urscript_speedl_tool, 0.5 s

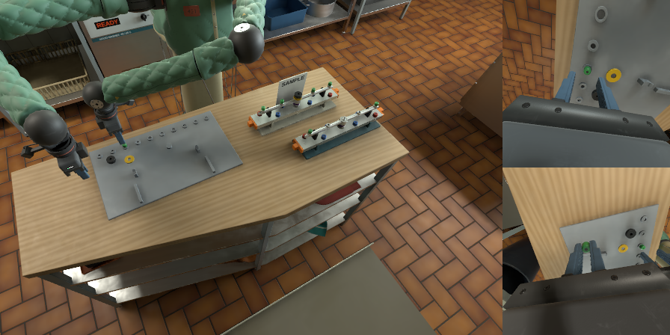R -483 767 469, 0 100 0, -48 0 88, 14. L -462 865 695, 0 100 0, 48 0 -88, 40. Base. Camera 938, 4 84 55, 100 -5 0

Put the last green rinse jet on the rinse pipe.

speedl(in_tool([0.000, 0.000, 0.000, 0.00, 0.00, 0.00]), a=5) # right
rq_move(255) # right
speedl(in_tool([-0.001, 0.005, 0.049, 0.00, 0.00, 0.00]), a=5) # left
rq_move(162) # left
set_base([0.000, 0.000, 0.000])
